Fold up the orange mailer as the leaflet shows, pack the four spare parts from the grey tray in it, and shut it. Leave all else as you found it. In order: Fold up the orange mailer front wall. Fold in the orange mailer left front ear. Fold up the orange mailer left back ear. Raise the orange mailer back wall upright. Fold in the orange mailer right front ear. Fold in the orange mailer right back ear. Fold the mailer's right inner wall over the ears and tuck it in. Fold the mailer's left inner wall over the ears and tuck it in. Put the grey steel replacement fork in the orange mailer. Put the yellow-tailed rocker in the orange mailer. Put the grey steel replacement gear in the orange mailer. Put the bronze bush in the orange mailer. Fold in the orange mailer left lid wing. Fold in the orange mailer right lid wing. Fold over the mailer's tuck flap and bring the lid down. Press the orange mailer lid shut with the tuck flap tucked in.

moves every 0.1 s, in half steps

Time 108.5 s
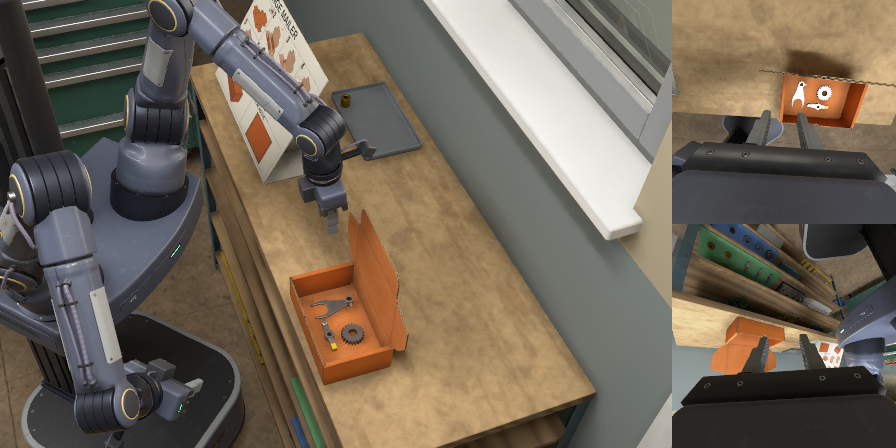C549 R450804432531571564411498546044e412709448 L508793514508600502534499406038e444699550

L464432578499498503500
L475444551499498503500
L492462526500498504500
L520496537
L542528568499498503500
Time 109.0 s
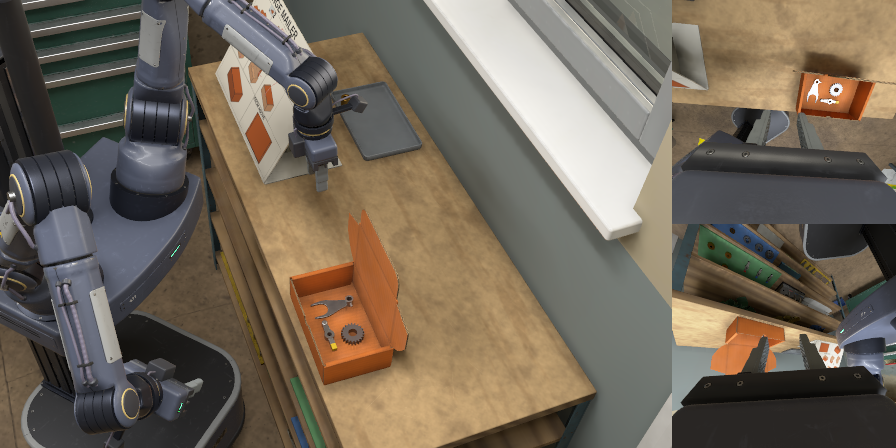C549 R450805432531571564411498546044e412709448 L504782527506600502535500406038e439696566

L553546587499498503500
L557548589499498503500
L556548588499498503500
L556548588499498503500
L555546586498498501500
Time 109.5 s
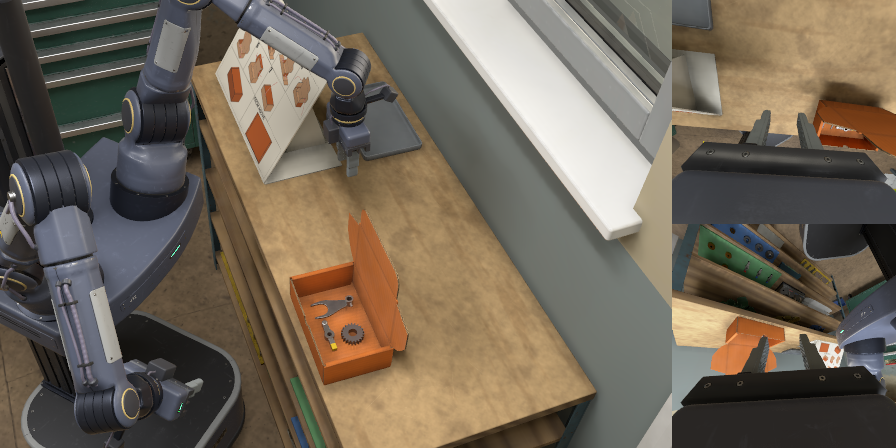C549 R450804432531571563411498546044e412709448 L519795550502600501537500407038e450699565

L554546584498498501500
L553546587499498503500
L555546586499498503500
L554546584
L554548589498498501500
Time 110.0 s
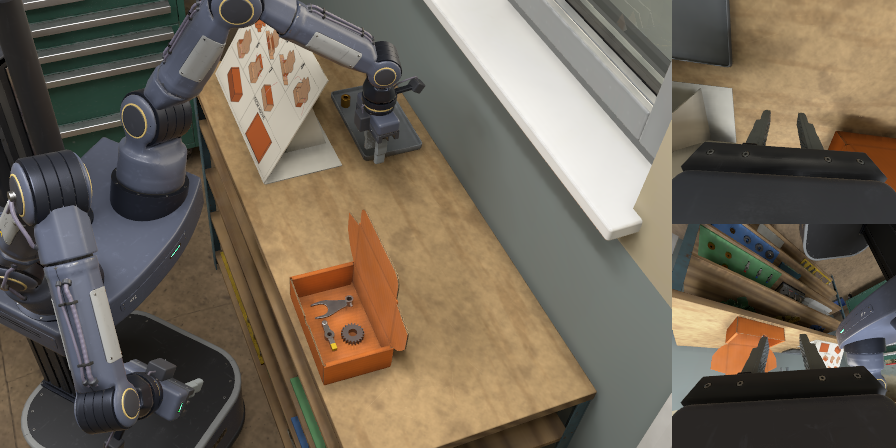C549 R450804432531571563411498546044e412709448 L534808573500600500538500408038e468708565

L554546589498498501500
L552546590499498503500
L538542594
L525538602499498503500e550554535
L502528607
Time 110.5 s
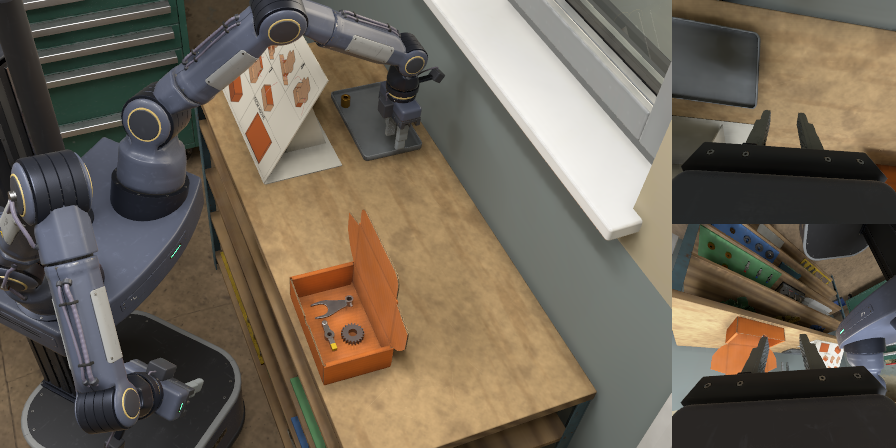C549 R450804432531571563411498546044e412709448 L546820598496600498540500408038e484722572

L480518606498498501500
L460508604498496501500
L449502601
L444502600501498502500
L442500601499498503500
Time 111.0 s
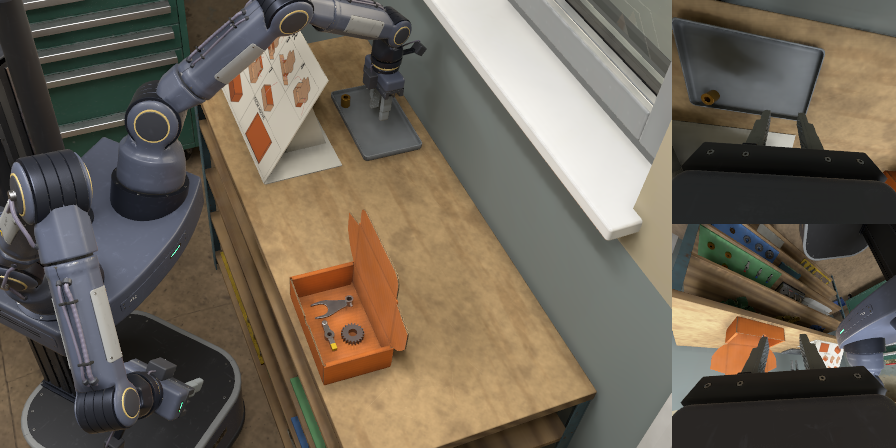C549 R450804433531571563411498546044e412709448 L536823625495600497542500409038e485725586

L444500597499498503500
L446500599499498503500
L444502597
L445506594
L462524565
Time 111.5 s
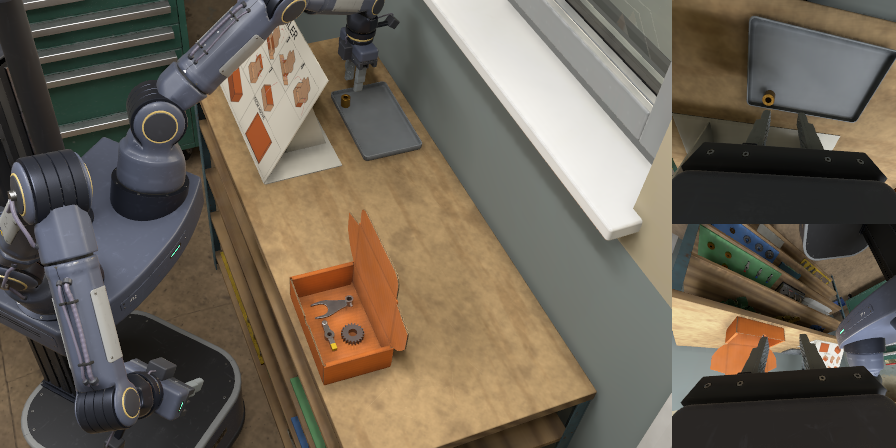C549 R450804433531571563411498546044e412709448 L522824651493600496543499410038e482729599

L479540534
L493532511
hold
hold
hold
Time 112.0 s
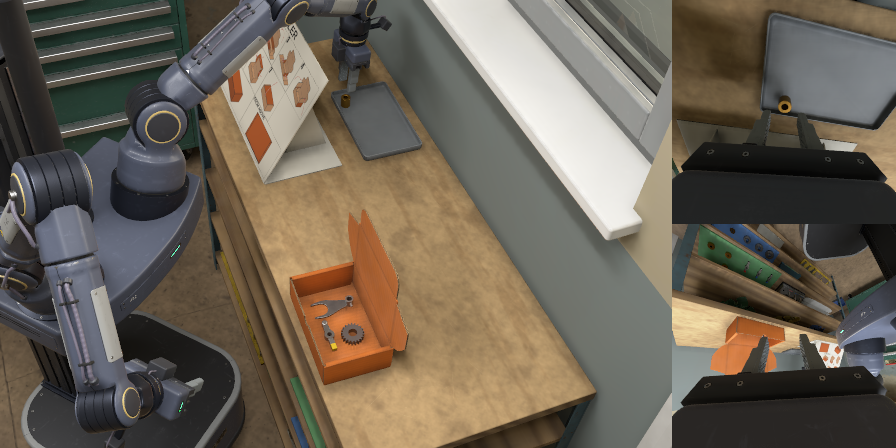C549 R450804433531571563411498546044e412709448 L519830656493600496543500410038e483733603

hold
hold
L495498496
hold
hold
hold
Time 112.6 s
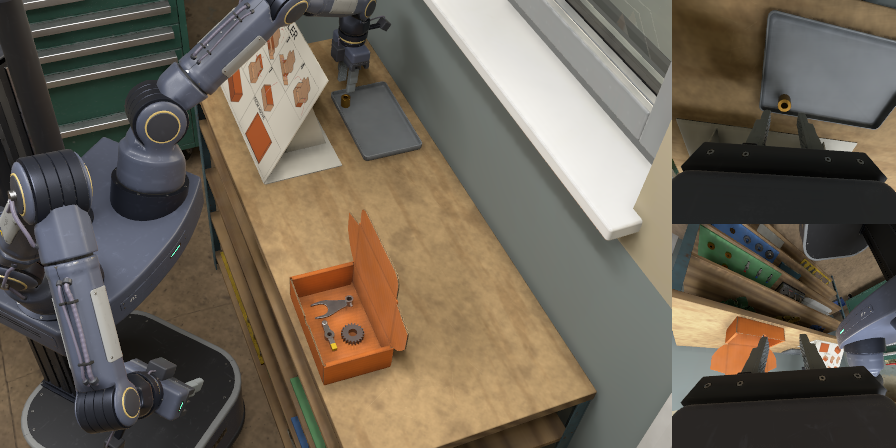C549 R450804433531571563411498546044e412709448 L519830656493600496543500410038e483733603

L499516498
L497536499
L497548499
L497548499e518530503
L499540498
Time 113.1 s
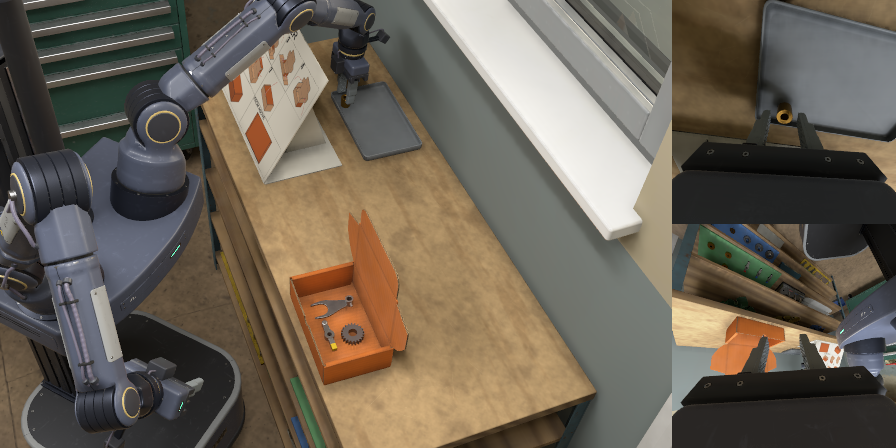C549 R450804433531571563411498546044e412709448 L519841656493600496543500410038e486738604

L499530498
L497516499
L497504499
hold
L497496499500500500462
L497498499
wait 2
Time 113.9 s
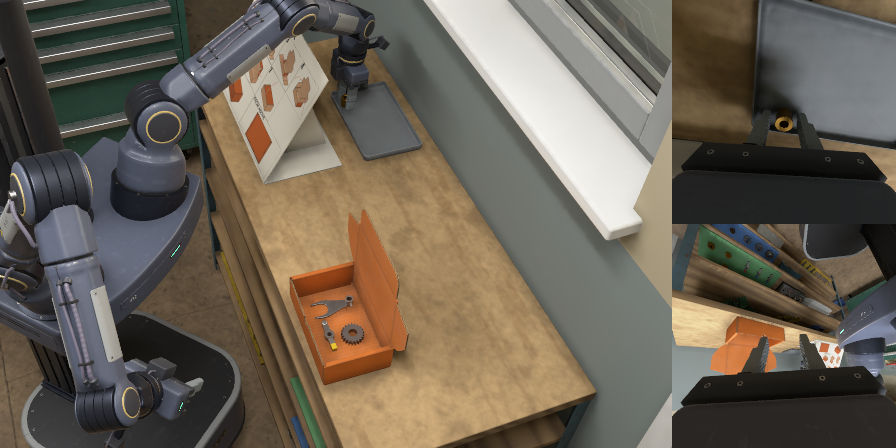C549 R450804433531571563411498546044e412709448 L519844655493600496543500410038e487741604

hold
hold
hold
hold
L497470499
L500442496
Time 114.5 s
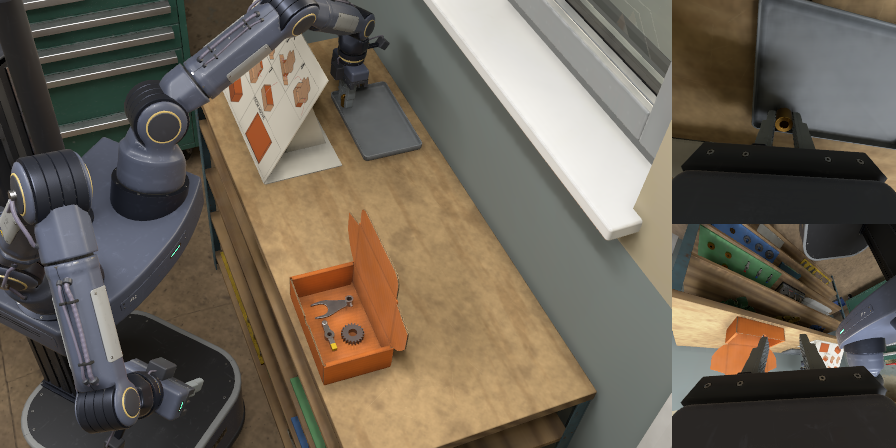C549 R450804433531571563411498546044e412709448 L519842655493600496543500410023e487740604

L511426472
L521432443
L533446416500498500500
L538460402500494500500
L539470399500486500500
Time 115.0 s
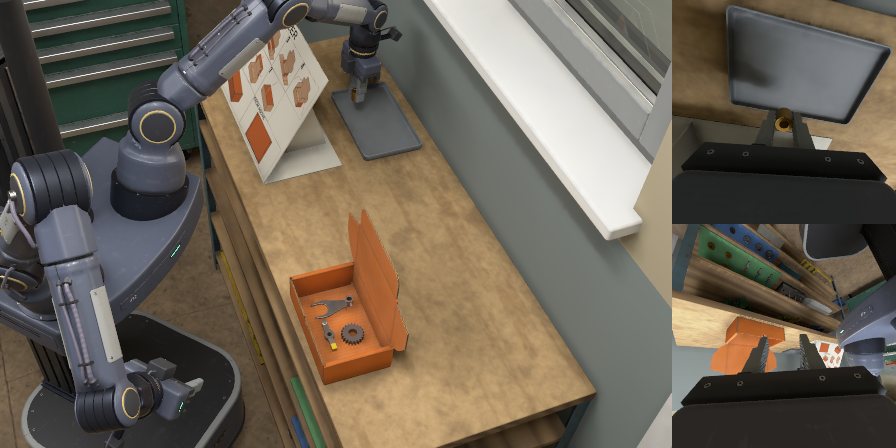C549 R450804432531571563411498546044e412709448 L526827639493600496545500411023e484728593

L541472398500478500500
L541472398500474500500
L542472397500474500500
L541472398500474500500
L541470398500474500500e504492441
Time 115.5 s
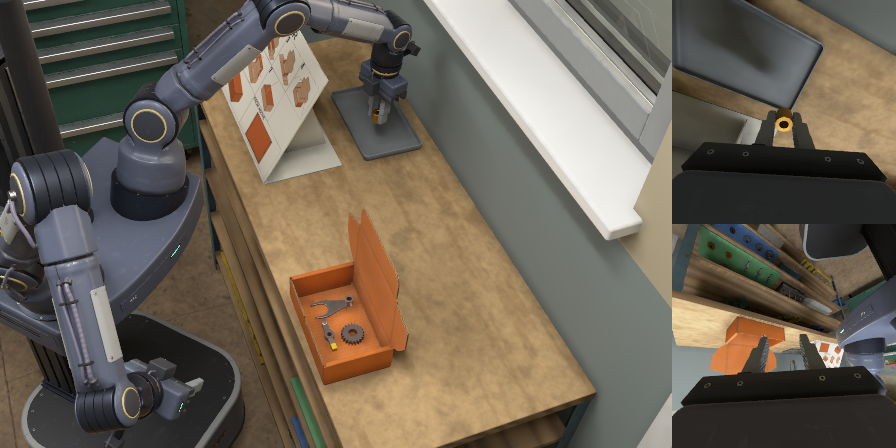C549 R450804432531571563411498546044e412709448 L537820613494600496563501423023e484722579

L534470395499474498500e500490442
L524472394497476499500
L501472394498476501500
L479472393500474500500
L453476404500474500500
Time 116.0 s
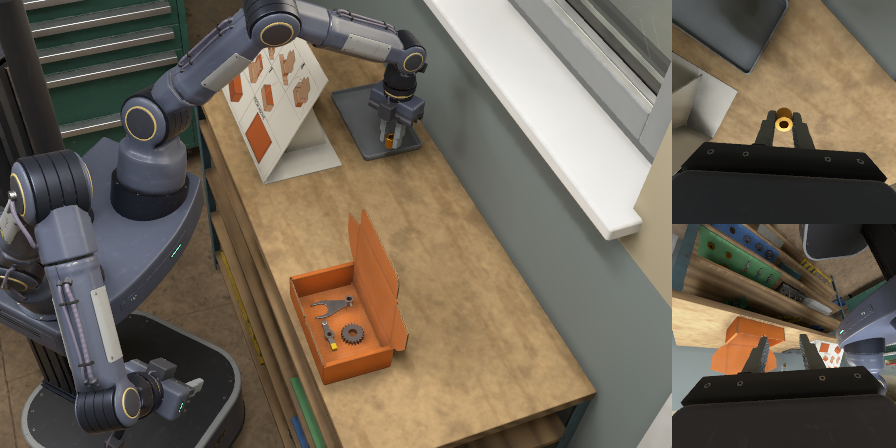C549 R450804432531571563411498546044e412708448 L541813584495600494580500439023e479717564

L435478409500474500500
L423480416500474500500
L421482420500474500500
L420482422498474501500e430462477
L421482420498474501500
